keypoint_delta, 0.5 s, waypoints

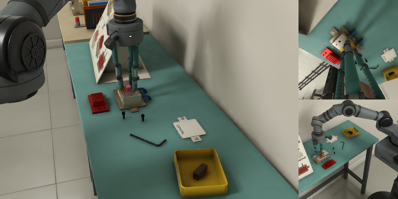R -76 494 993, 0 100 -1, 96 0 27, 36. Base. Camera 550, -1 49 87, 100 2 0

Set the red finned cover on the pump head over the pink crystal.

R483476494499499500499499500 B500500500
